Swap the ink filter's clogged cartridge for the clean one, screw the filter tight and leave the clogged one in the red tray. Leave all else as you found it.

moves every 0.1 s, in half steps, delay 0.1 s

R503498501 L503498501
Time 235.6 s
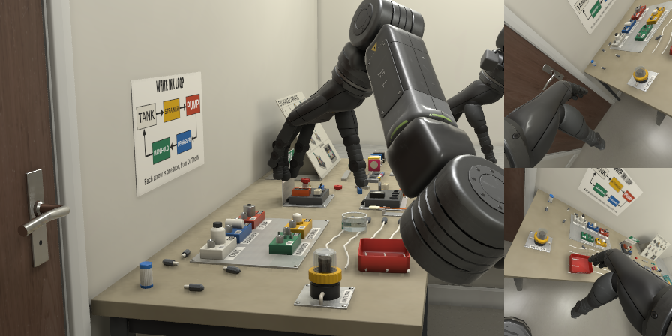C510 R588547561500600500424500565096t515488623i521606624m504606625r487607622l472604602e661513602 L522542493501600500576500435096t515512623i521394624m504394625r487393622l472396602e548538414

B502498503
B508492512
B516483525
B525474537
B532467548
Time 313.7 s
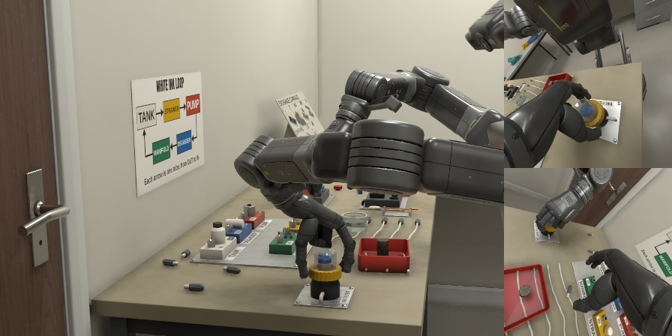C510 R539569610500600500417500445080t515499625i524594625m506594626r490540566l478539560e605525688 L528594551503600494411500454064t516493625i524414625m506414625r490458560l478461555e543534483

L502498498502382500500t500499500r500502503e550468411
L502498498502386500500r500500502l500500502
L502496498502390502500r500500501e557440445
L504498498502396502500
L504496500502416500500l501500501e546412503
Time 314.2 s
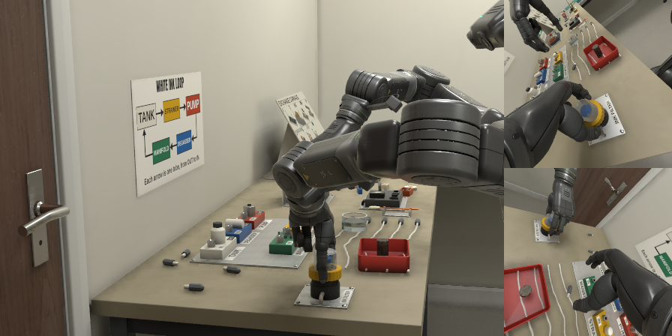C510 R539569610500600500417500445080t515499625i524594625m506594626r490540566l478539560e605525688 L528594551507600499483500402061t515491625i524416625m506415625r490460565l478460558e556525463

L504496502502442500500
L502498500500460500500
L502500500500464500500l500501501
L500498498500464500500e523438547
L502496498498464500500e517458532
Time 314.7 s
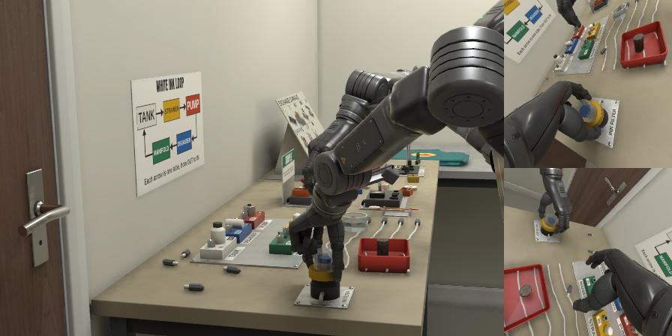C510 R539569610500600500417500445080t515499625i524594625m506594626r490540566l478539560e605525688 L528594551506600503541500409061t515491625i524416625m506415625r490460566l479460559e565506468

L502498498500464500500e510478518
L502498498500462500500e506488510
L502498498500460500500e498500502
L502498500500458502500e490516490
L500498500502458502500e482530484
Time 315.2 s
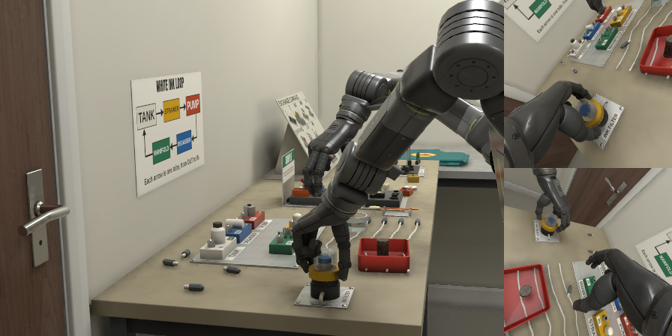C510 R539569610500600500417500445080t515499625i524594625m506594626r490540566l478539560e605525688 L528594551505600504570499429061t515491625i524416625m506415625r490460566l478461560e567500473

L500498500502458500500e478534486
L500496500500444500500e472532499
L504498498500418500500e459530527
L504498500500398500500
L502496500500388500500
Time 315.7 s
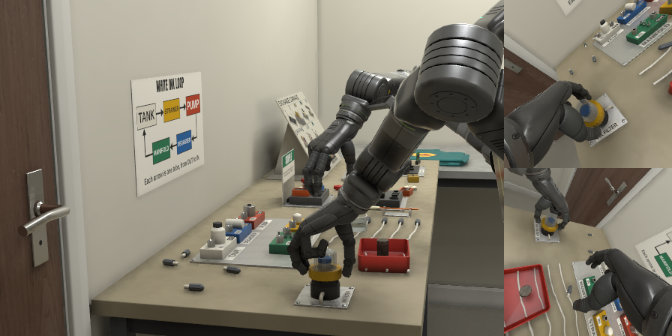C510 R539569610500600500417500445080t515499625i524594625m506594626r490540566l478539560e605525688 L528594551502600506592500462061t515491625i524416625m506415625r490460566l478461560e561507472

L502498500500384500500e473480619
L502500500500382500500
L502500500498382500500e474510605
L504498500498382500500
L504500498500386498500
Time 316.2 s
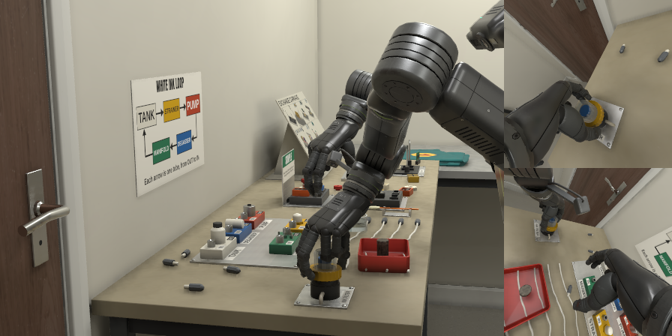C510 R539569611500600500417500445080t515499625i524594625m506594626r490540566l478539560e605525688 L528594552495600505576500565061t515491625i524416625m506415625r490460566l478461560e553506498

L504500498500392500500
L502500498500406500500e505498560
L502498498500442500500e515482548
L500494500500478500500
hold
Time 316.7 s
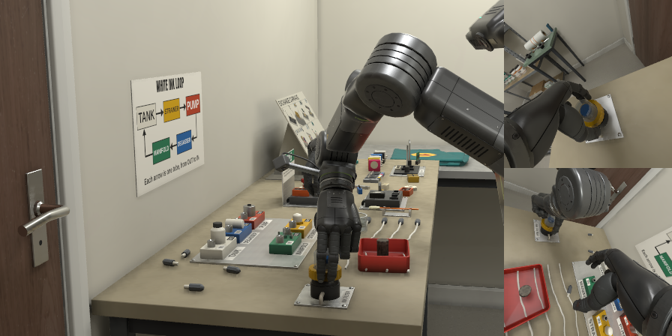C510 R539570610500600500417500445080t515499625i524594625m506594626r490540566l478539560e605525688 L528594551493600500504501600061t515491625i524416625m506415625r490460566l478461560e552508513

hold
Li500501500m500501500
L502500498500506500500t500495500i500505500m500505500
L502498498500512500500m500505500
L502498498502516500500i500505500m500505500
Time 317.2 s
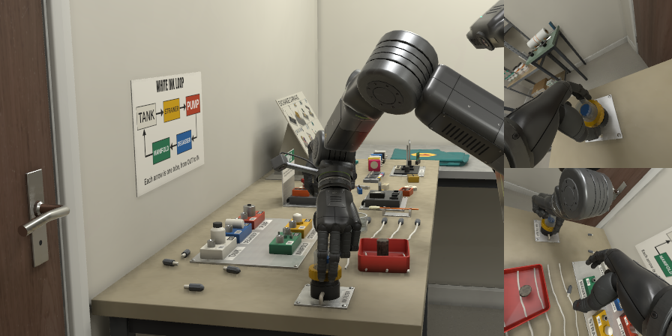C510 R539569611500600500417500445080t515499625i524594625m506594626r490540566l478539560e605525688 L528594552494600499502501600058t515490625i524417625m506417625r490460566l478461560e552508514

L502498498502516500500t500501500i500501500m500501500
L502498498500518500500t500487498i499507499m500506498r500500499l500500499
L500498500500526502500t501472495i499513499m500513497r500500497l501500497
L500498498500558500500t503462490i498519497m499518495e501496468
L500498498500594500500t503464491r500500497l501499497e490512430
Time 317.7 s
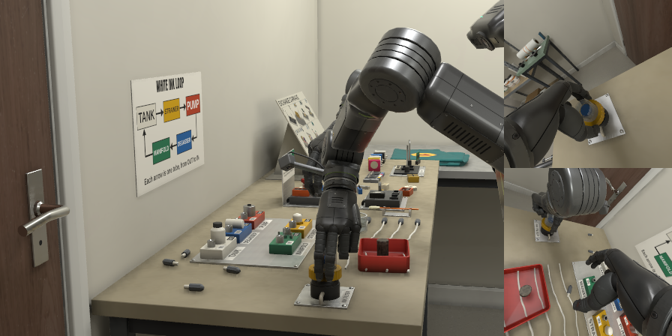C510 R539569611500600500417500445080t515499625i524594625m506594626r490540566l478539560e605525688 L528594551494600501518501598051t515486624i524420625m506420625r490460565l479461559e553507512

L500498496500614500500t504463490i498521496m500520495r500500497l501499497e488520404
L500498498502618500500
L500498498502618500500t504463489r500500497l500500498
L500498500500620502500e521514380
L500498500500618502500r500499497l500500498
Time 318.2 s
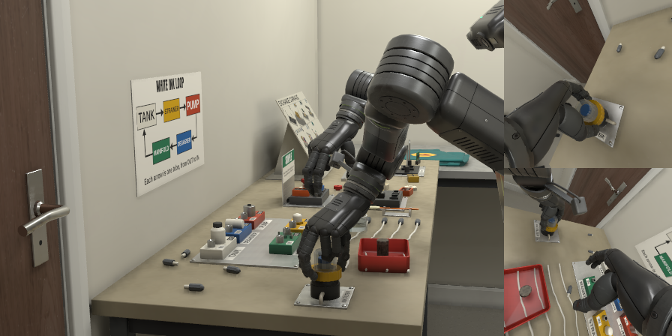C510 R539569610500600500417500445080t515499625i524594625m506594626r490540566l478539560e605525688 L528594551497600505585500553050t514485624i523421625m506421625r490460561l479460555e552510489

L500498500500616500500e535530383
L500498500500606500500
L502498500500592500500r499499499l500499499e530524431
L502498500500584500500
L502498502500576500500
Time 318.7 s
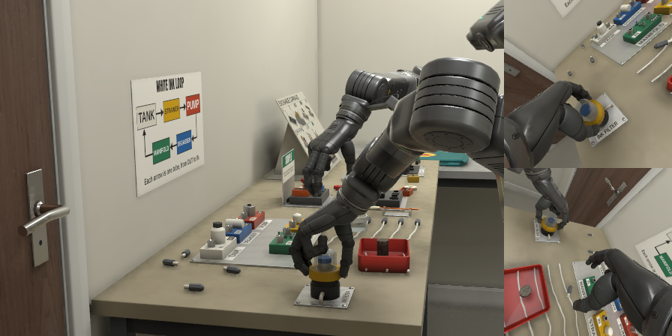C510 R539569610500600500417500445080t515499625i524594625m506594626r490540566l478539560e605526688 L528594551503600506591500458050t515485624i523420625m506421625r490459557l479460552e560516464

L502498502502570500500r500499499l500499499
L502498502502566500500e491554476
L502498502500568500500e479584476
L504498500500574500500e472600485
L504498500500578500500
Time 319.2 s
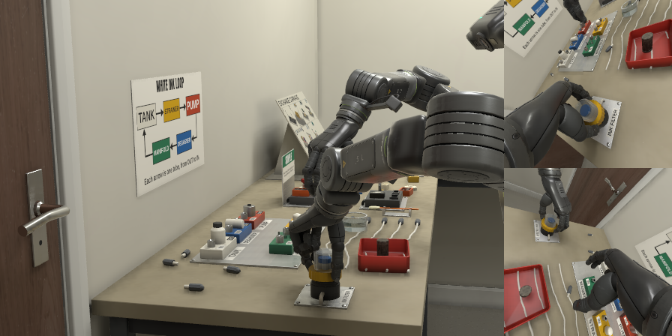C510 R539569610500600500417500445080t515499625i524594625m506594626r490540566l478539560e605525688 L528594551506600504548500412050t514486624i523421625m506421625r490458556l478458551e560527456

L504498500500586500500
L504498500500598502500
L504500500500610500500
L504500500500618500500
L506500500500620500500e448514601
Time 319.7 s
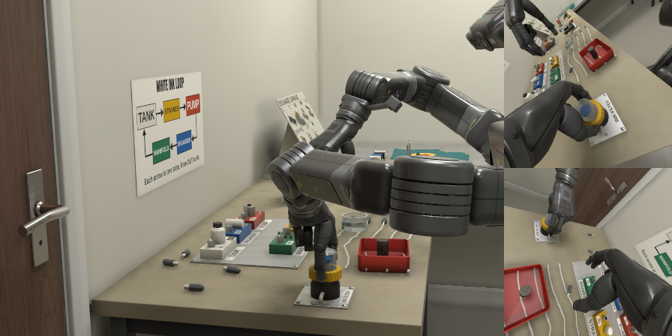C510 R539569610500600500417500445080t515499625i524594625m506594626r490540566l478539560e605525688 L528594551506600498465500406050t514486624i523421625m506421625r490458556l478458551e550543463

L506500500500620500500
L506498498498620500500
L506500498498620502500e472498603
L504500498498620502500e484464596
L504498498498618502500e496430590
